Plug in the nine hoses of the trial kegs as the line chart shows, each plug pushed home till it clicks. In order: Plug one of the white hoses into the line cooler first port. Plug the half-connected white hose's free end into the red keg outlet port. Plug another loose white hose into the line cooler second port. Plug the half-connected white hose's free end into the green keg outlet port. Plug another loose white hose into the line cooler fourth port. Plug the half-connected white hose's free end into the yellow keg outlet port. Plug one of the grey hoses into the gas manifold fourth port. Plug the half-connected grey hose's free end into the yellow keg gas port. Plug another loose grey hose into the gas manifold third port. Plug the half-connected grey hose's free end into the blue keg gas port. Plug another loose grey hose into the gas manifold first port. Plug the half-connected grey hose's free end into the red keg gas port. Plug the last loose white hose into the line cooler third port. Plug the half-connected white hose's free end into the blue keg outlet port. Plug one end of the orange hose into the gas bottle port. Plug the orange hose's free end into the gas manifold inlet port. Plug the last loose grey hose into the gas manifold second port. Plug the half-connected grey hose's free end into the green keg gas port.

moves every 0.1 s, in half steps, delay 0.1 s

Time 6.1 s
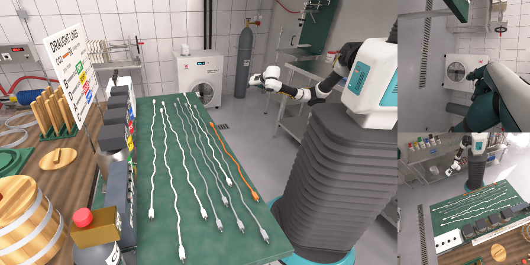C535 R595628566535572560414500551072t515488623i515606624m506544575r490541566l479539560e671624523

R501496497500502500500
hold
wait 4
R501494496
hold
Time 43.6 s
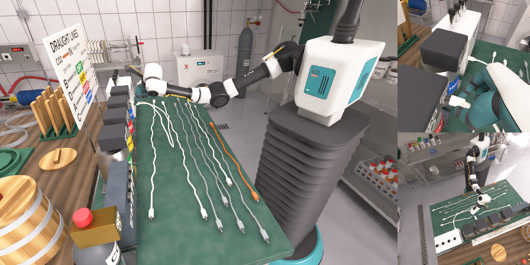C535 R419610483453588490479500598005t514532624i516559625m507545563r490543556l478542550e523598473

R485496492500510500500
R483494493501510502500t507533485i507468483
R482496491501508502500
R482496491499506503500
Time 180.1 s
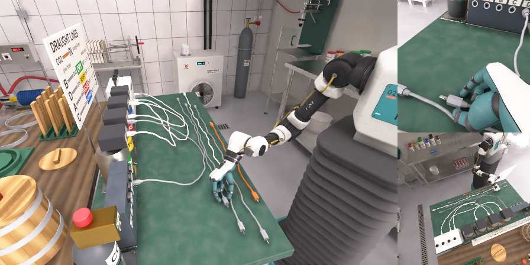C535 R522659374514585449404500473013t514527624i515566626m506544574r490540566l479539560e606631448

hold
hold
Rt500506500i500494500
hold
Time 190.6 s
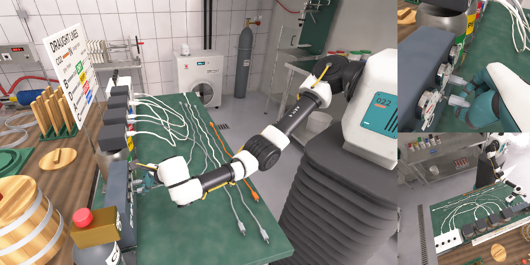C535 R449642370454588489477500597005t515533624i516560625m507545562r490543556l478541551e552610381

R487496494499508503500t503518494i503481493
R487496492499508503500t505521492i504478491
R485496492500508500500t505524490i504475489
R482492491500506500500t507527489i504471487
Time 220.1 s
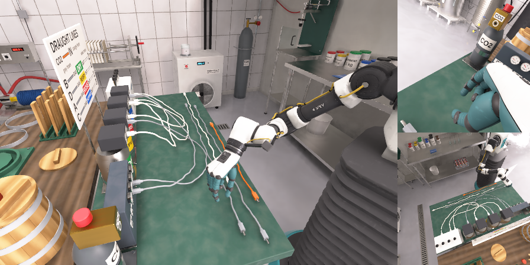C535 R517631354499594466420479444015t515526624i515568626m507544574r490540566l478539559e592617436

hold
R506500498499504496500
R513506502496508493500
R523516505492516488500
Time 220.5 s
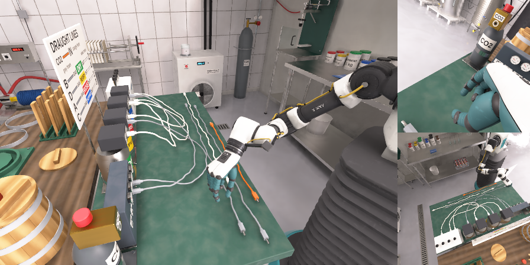C535 R517631353499594466419479445015t515526624i515568626m507544574r490540566l478539559e593617436

R532522507490522482500
R538526507486526477500
R540528506486528475500
R538528507486528477500
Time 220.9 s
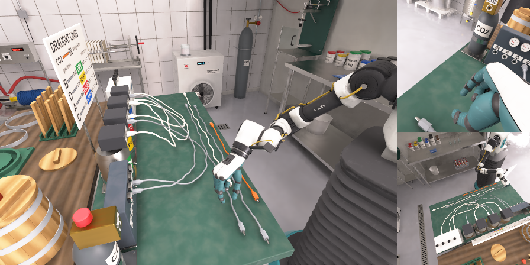C535 R523635354505591459410486459015t515526624i515568626m507544574r490540566l478539559e598618439

R535524505489524478500
R528518502491518484500
R517512501494512489500
R508504499498506494500
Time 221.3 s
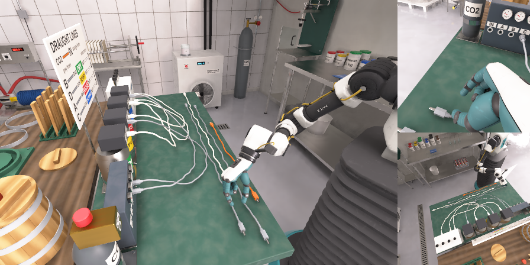C535 R530641356510586449403498476015t515526624i515568626m507544574r490540566l478539559e605620441

R504500499
hold
hold
R503508491
R505520482
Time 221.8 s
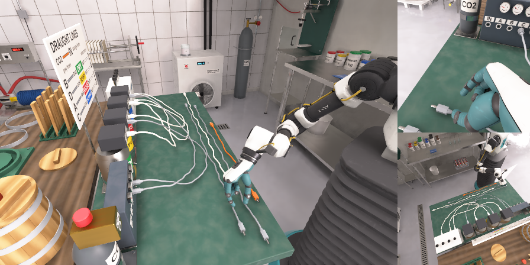C535 R531642356511585448402500479015t515526624i515568626m507544574r490540566l478539559e606620442

R505536471
R505546465500498500500
R508550466
R506546473
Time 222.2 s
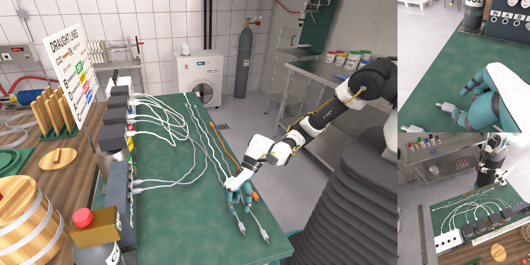C535 R532649351512585448402500478015t515526624i515568626m507544574r490540566l478539559e612628430

R503538484
R501530491
R501520496
R501510497
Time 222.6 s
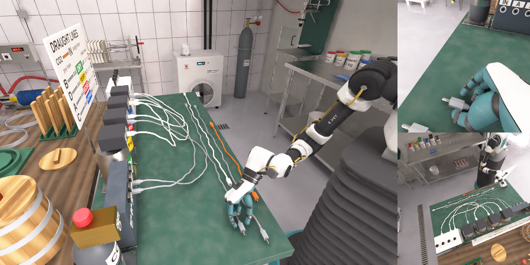C535 R533658347512585448403500478015t515526624i515568626m507544574r490540566l478539559e617633422

hold
hold
Rt499504500i500494500
hold
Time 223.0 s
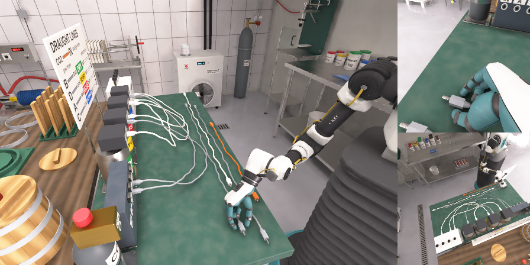C535 R533659347512585448403500478015t515526624i515568626m507544574r490540566l478539559e618633421

Rt500504500i501494500
Rt500504500i501494500
Ri500494500
Rt501500500i500498499
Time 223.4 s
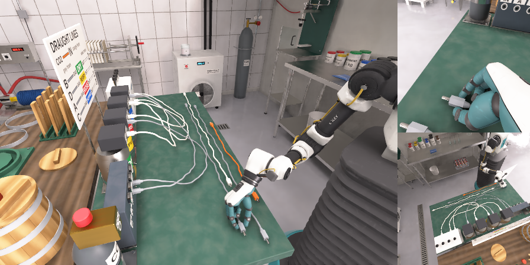C535 R533659347512585448403500478008t515530624i516561626m507544574r490540566l478539559e618633421

Rt501513496i502486495m500500499r500500499l501500499
Rt503526490i505475488m500500497r500500497l501500497
Rt504534484i507468483
Rt504533485m500500497r500500497
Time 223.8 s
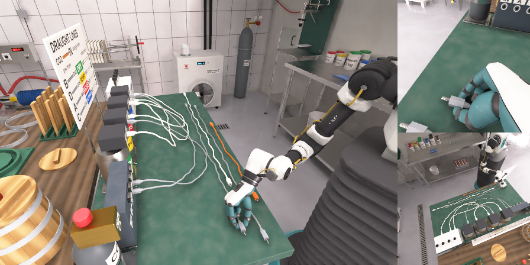C535 R533659347512585448403500478005t515531624i516558625m507544572r490540564l479539557e618633421

Rt504533485m500500497r500500497l500500498
Ri507468483m500500497l500500498
Rm500500497r500500497l500501498
hold
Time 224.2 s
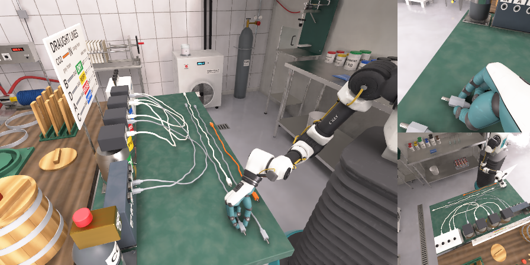C535 R533659347512585448403500478004t515532624i516558625m507544569r490540561l479540555e618633421

R502490499m500500497r500501497l500501498
R502480499
R498464501m500500497l500501498
R494452500501504502500m500500497r499501499
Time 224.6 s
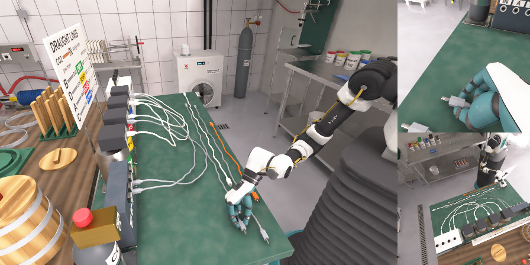C535 R533657347512585448402500478005t515532624i516558625m507544566r490541558l479541553e618633421

R487448504501510502500
R478454509500518500500
R467460515500524500500m500501499r500501499l500500499
R459466517500530500500
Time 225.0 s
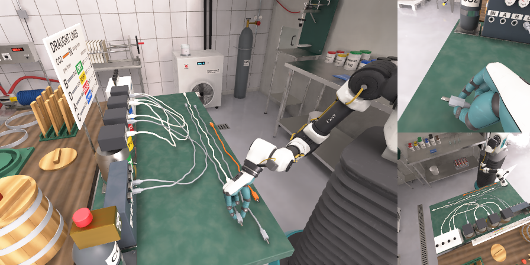C535 R529648349507585447401500487005t515532624i516558625m507544563r490541557l478542552e614632422

R454472519500534500500
R452476520500536500500
R452476520500538500500
R450474520500538500500
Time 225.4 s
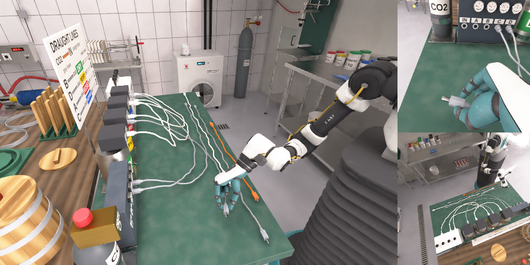C535 R518642353494585447401500511005t515532624i516558625m507545562r490542556l478542551e609631419

R450476520502536499500
R452476520503536501500
R456476519501536502500
R459478515500532500500
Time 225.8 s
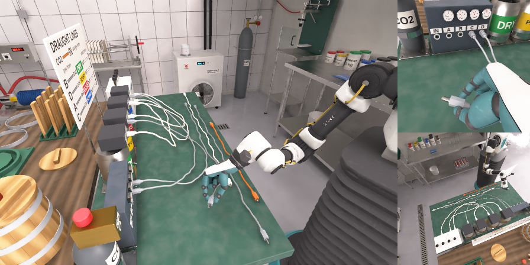C535 R507638358480585451407500537005t515532624i516558625m507545562r490542556l478542551e603631412

R468482512500524500500
R480488509503516501500
R493492504501508502500
R500494500
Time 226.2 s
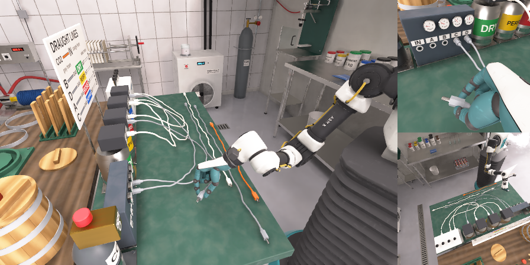C535 R501635360473585455414500551005t515532624i516558625m507545562r490542556l478542551e599631406

hold
hold
hold
B507500500
B518499499
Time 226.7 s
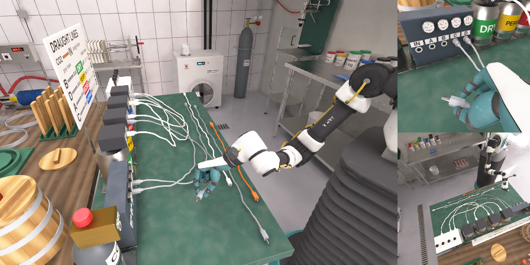C535 R501635360472584454414500551005t515532624i516558625m507545562r490542556l478542551e599631405

B529498499
B536498499
B538498499
B535498499
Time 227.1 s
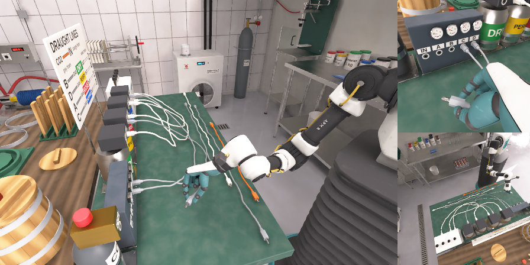C535 R490635354472584454414500552005t514532624i516558625m507545562r490542556l478542551e590630399

B526498499
B515499499
hold
hold
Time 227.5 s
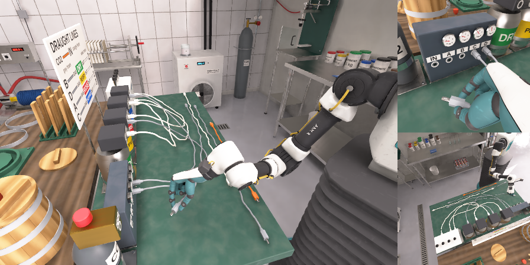C535 R482635349472585454414500552005t514532624i516558625m507545562r490542556l478542551e581631394

hold
hold
hold
hold
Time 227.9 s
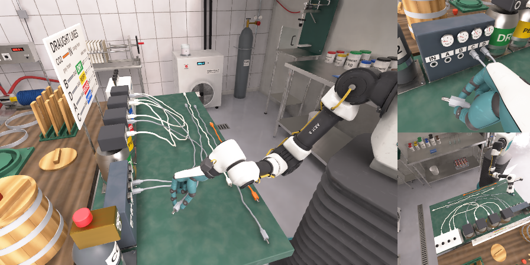C535 R482635349472584454414500552005t514532624i516558625m507545562r490542556l478542551e581631394

hold
hold
hold
Rt506533485r500501499
